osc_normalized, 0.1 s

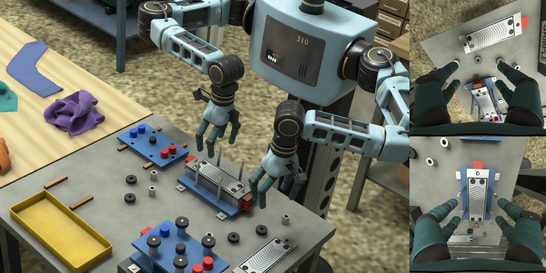R 389 -3 156, 0 -1 -100, -100 -5 0, 67, tips 19 -42 131, 19 42 131, -19 42 131, -19 -42 131. L 423 218 144, 0 -1 -100, 94 -34 0, 67, tips 18 41 131, 19 -41 131, -19 -42 131, -19 42 131. Base. Camera 1442 819 1125, -63 -52 -58, -68 73 9

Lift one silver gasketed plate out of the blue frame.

[0.002, 0.017, -0.095, 0.000, 0.000, 0.000, -0.21, 0.000, 0.000, 0.000, 0.000, 0.000, 0.000, 0.000, 0.000, 0.000, 0.000, 0.000, 0.000, 0.000, 0.000, 0.000, 0.000, 0.000, 0.000, -0.20, 0.000, 0.000, 0.000, 0.000, 0.000, 0.000, 0.000, 0.000, 0.000, 0.000, 0.000, 0.000, 0.000, 0.000, 0.000]
